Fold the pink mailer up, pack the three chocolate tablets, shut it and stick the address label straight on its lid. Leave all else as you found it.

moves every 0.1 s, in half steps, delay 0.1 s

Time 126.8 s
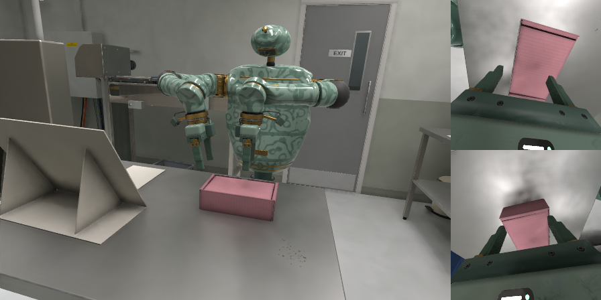C516 R488568450520598495524500597086e447511518 L521568449500600499475499403090e589512474

R500464500e508476504 L500464502e497470510
R500468500e508478504 L500468500e497472510
R500464500e508478504 L502466500e495472510
R500462500e508476504 L500462500e495470510
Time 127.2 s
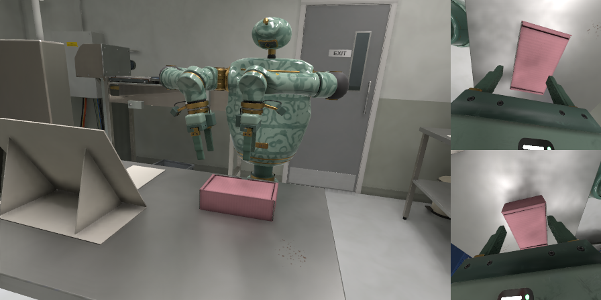C516 R488560450520598495524500597086e448506519 L520560449500600499475499403090e588506477

R500468500e508478504 L500466502e495472510
R502468502e508482504 L502468502e495474510
R500468500e510482505 L502470500e495474510
R500478500e510488503 L500478500e493480510
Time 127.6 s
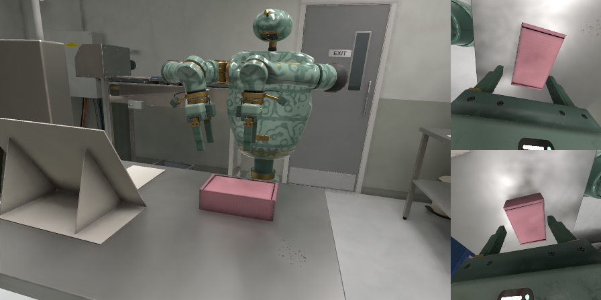C516 R488553450520598495524500597086e450502520 L521553449500600499475499403090e588500479

Re506502502 L500492500e496496506
L500498500502500500500
hold
hold
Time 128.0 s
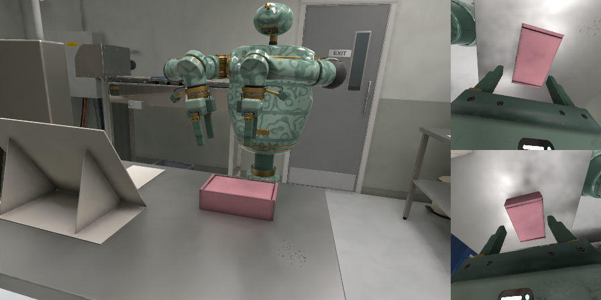C516 R488551450520598495524500597086e452501520 L521550449500600499475499403090e587498480

hold
R480508509473504511460 L509508490501500512460
R457518514447506523460 L517520477505500524460
R447522521432508529460 L524526471506500532460
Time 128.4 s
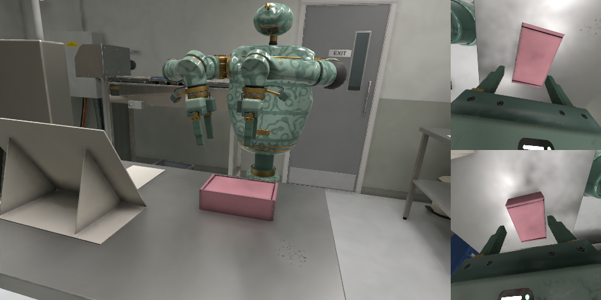C516 R487551450517598488525507596086e448502523 L521551448497600500475499403069e588499479

R447518523428508528500 L526526469506500534463
R449516523428508530500 L526526465506500536500
R447514523426506530463 L526526465506500536500
R443512527426506532500 L526526465506500534500
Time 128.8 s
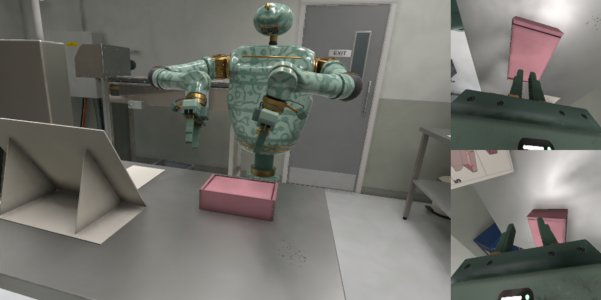C516 R475556454494581442524558578046e431509542 L526556442473596505475498403013e602508478

R438506535426508532500 L526524467504500534500
R432502547441506525500 L519516477503500524500
R421502560461504516500 L510508491501500512500
R404502571478502509500
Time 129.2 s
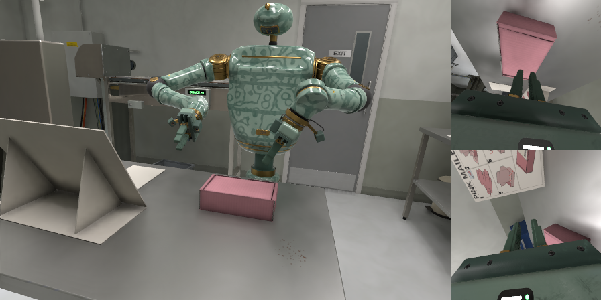C516 R462558461478541411511591539022e424521561 L531561435452587509476497403013e610517480

R392500581488502503500
R390498584492502504500
R389496586494502504500
R389496586494500502500
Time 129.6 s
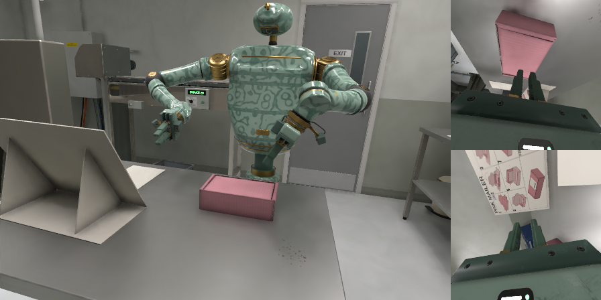C516 R441558478475529408508596528022e417513584 L531562435451586509475496403013e611517480

R390496584494500502500
R390496584494500502500 L500498500
R390496584494502504500
R392496585494502504500
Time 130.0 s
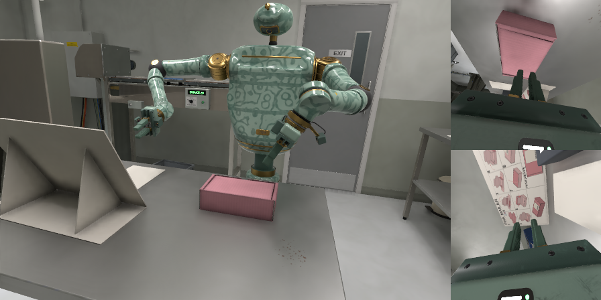C516 R417557496475524406507597524022e416498603 L531562435451586509475496403013e611517480

R392496585494500502500e512464543
R389496586492500502500
R392496585492502502500
R425498562
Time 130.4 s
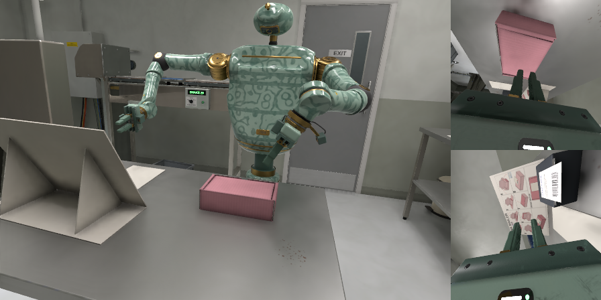C516 R393556514474519405505598519022e419490612 L531561435451586509475496403013e611517480

R469498526498500500500
hold
hold
hold
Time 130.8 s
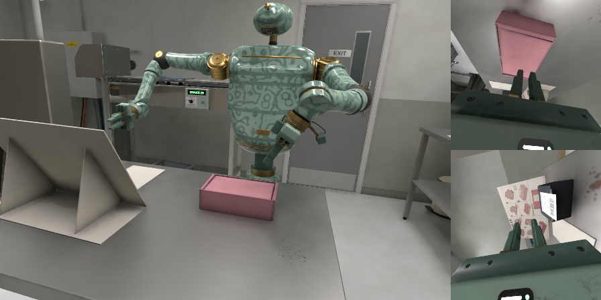C516 R384556522474517405504599517022e419489613 L531561435451586509475496403013e611517480

R500498500
hold
hold
hold
R500530492496500500500 L500498502
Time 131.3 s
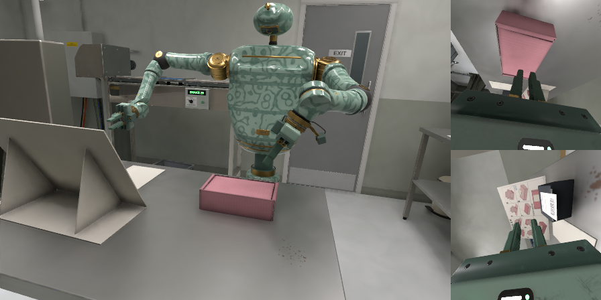C516 R384556522474517405505599517022e419489613 L531561435451586509475496403013e611517480

R499560482494500502500
R497574478492500502500
R497574478492500502500
R499568480492500502500
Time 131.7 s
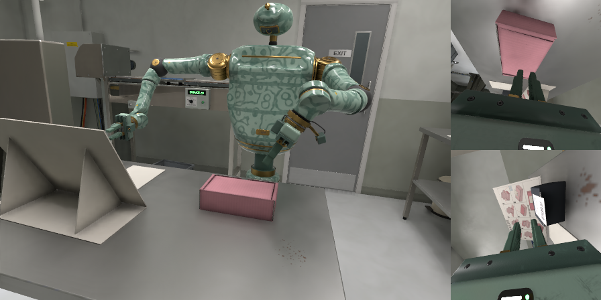C516 R383568518474512404504599512022e417498606 L531561435451586509476496403013e611517480

R497560478494502504500
R493538472494502502500
R492516466
R492504468
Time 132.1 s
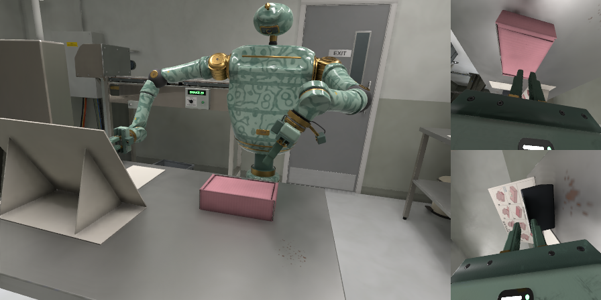C516 R382579513474507404502600507022e417511596 L531561435451586509476496403013e611517480

R493500472
R493500474500500502500
R493500476
R495500486
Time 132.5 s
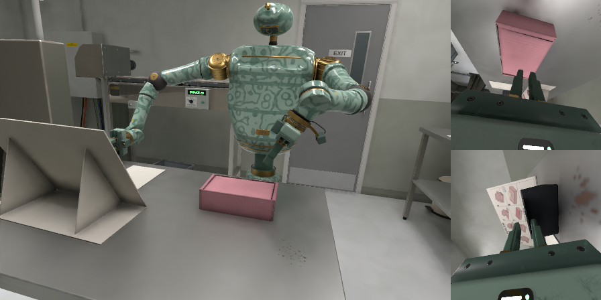C516 R381579506474507404501600507022e417514592 L531561435451586509475496403013e611517480

hold
hold
hold
R500498500500502500497
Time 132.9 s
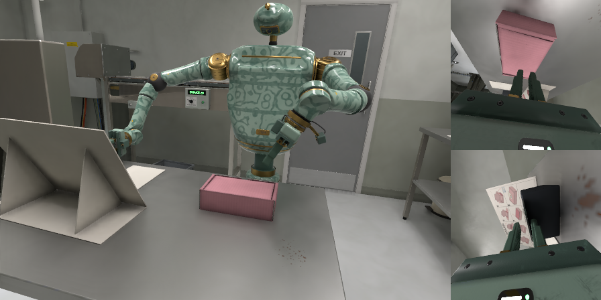C516 R380579505474507404502600507022e418515591 L531561435451586509475496403013e611517480

R500500500
hold
R502500502500500500497
hold
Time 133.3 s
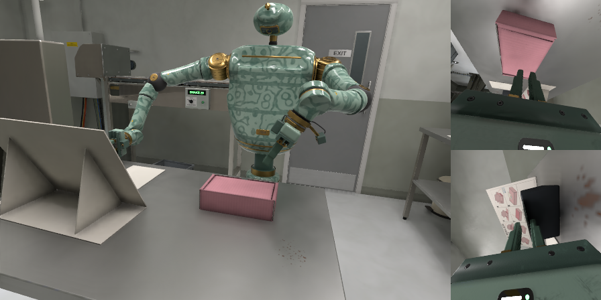C516 R380579505473507404502600507016e418515591 L531561435451586509475496403013e611517480

R500498500500500500497
hold
R500498500500500500497
hold
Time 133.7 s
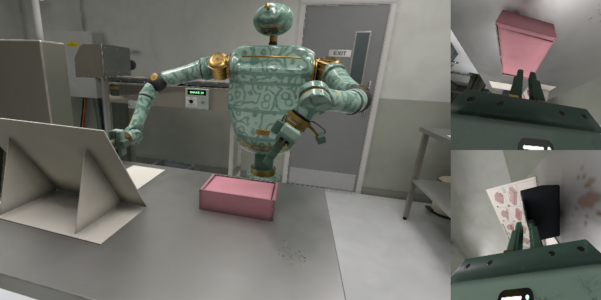C516 R380579505473507404502600507010e418515591 L531561435451586509475496403013e611517480

R500500502500500500497
hold
R502498500500500500497
R502498500
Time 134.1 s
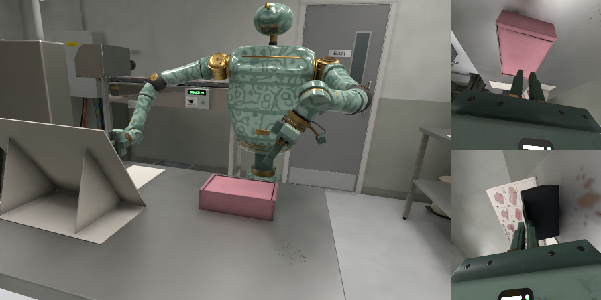C516 R380579505473507404502600507000e418515591 L531561435451586509475496403013e611517480

hold
R502498502
R502488504
R503478510
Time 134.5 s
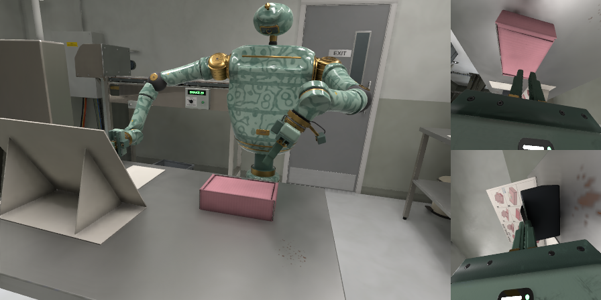C516 R380579505473507404502600507000e418515591 L531561435451586509475496403013e611517480

R507466520
R509460522
R519458519
R534462508498498500500
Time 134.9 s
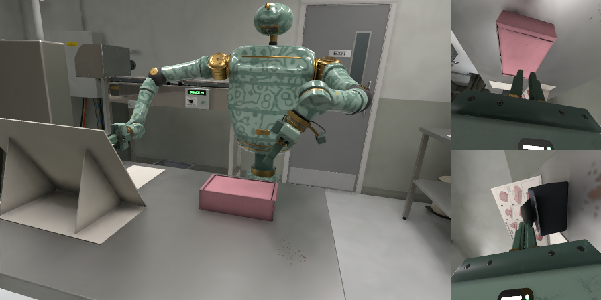C516 R381572509472507404502600507000e417509596 L531561435451586509475496403013e611517480

R565474481
R592486455
R607492439
R609496438
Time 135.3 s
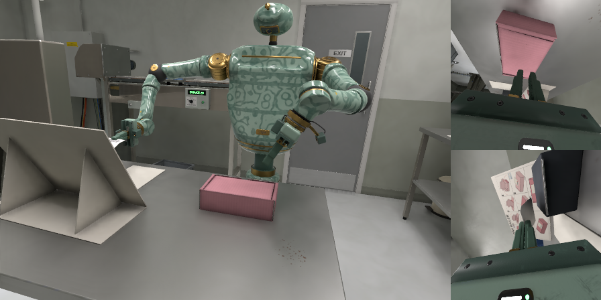C516 R396567503473507404502600506000e416505599 L531561435451586509475496403013e611517480

R609496439
R609496441e502532456
R611496444e503532448
R613496446e509542444
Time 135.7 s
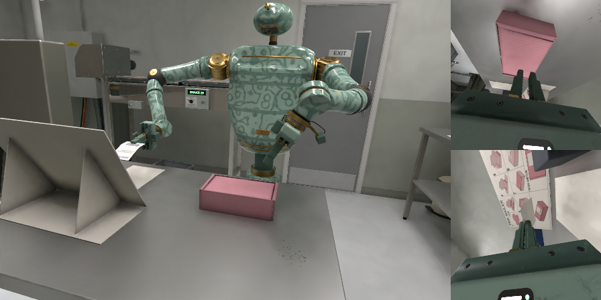C516 R420567490473507404502600506000e417510593 L531561435451586509475496403013e611517480

R613500448e515550443
R613500450e521556439
R615498452e527556433
R615498452e534556430
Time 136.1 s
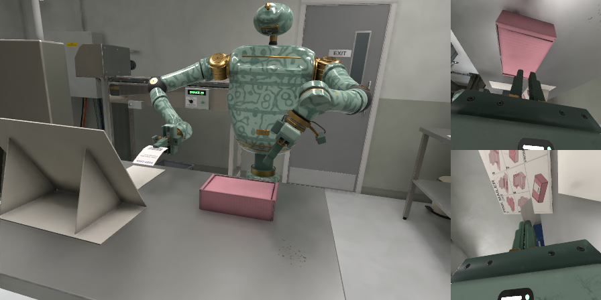C516 R444567479473507404502600507000e420520580 L531561435451586509475496403013e611517480

R611498450e542556428
R609500451e550558428
R607500451e556554431
R603500451e562548431
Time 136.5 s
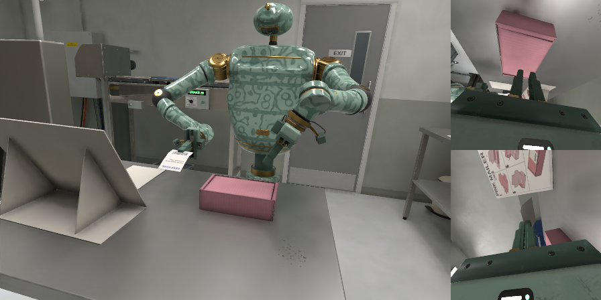C516 R467567469473507404502600507000e428533565 L531561435451586509476496403013e611517480

R599500451502500498500e565540435
R595502451e569536437
R595504451504500500500e573532440
R593502453e575526444
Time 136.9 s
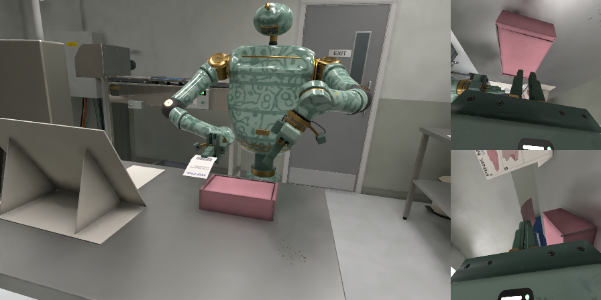C516 R488568458473508404502600508000e442542551 L531561435451586509476496403013e611517480

R584506460502498498500e572520456
R574512472502498498500e566518465
R565518481e559518475
R555520489e553516481
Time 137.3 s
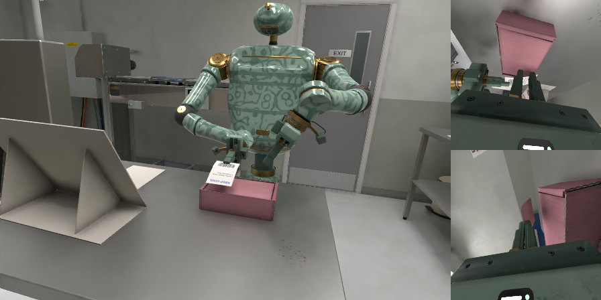C516 R505569450473510404503600510000e458547540 L531561435451586509475496403013e611517480

R532514496
R512504501
hold
hold
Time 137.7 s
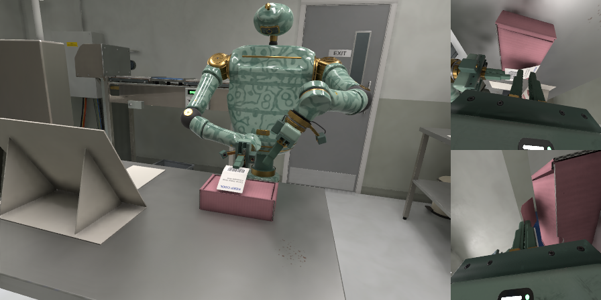C516 R511572449474510404503599510000e465549538 L531561435451586509475496403013e611517480

R501510512 L472508495488498495500
R505520522500502500500 L443516487476496491500
R503524520 L427520486471494488500
R501522512 L429520484468494490500
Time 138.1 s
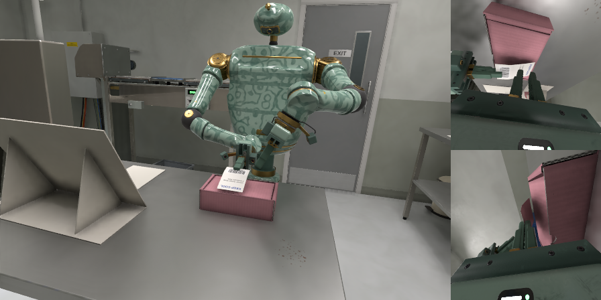C516 R512574451473510404503599510000e466551540 L523564433454589499477487404013e606517480

R502522506 L433520485468494490500
R504520504 L437522487470494490500
L442532495480496493500
L452542502490498497500
